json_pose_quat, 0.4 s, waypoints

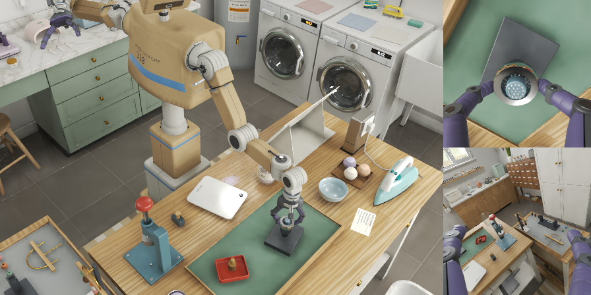R 359 -185 619, 56 79 -27, 71 -62 -33, 126, tips 0 -74 146, 0 74 147. L 72 733 112, -1 1 -100, 66 -75 -1, 51, tips 0 33 146, 0 -35 146. Base. Camera 972 1246 1392, -53 -51 -67, -70 71 2
{"right": {"position": [0.359, -0.185, 0.619], "rotation": [0.369, -0.760, -0.235, -0.481], "gripper": 0.126, "thumb": [0.000, -0.074, 0.146], "index": [0.000, 0.074, 0.147]}, "left": {"position": [0.072, 0.733, 0.112], "rotation": [0.004, -0.936, -0.353, 0.002], "gripper": 0.051, "thumb": [0.000, 0.033, 0.146], "index": [0.000, -0.035, 0.146]}, "base": [0.000, 0.000, 0.000]}

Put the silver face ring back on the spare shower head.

{"right": {"position": [0.359, -0.184, 0.619], "rotation": [0.369, -0.760, -0.235, -0.480]}, "left": {"position": [0.071, 0.734, 0.111], "rotation": [0.003, -0.995, 0.103, 0.000], "gripper": 0.036, "thumb": [0.000, 0.005, 0.137], "index": [0.000, 0.008, 0.130]}}
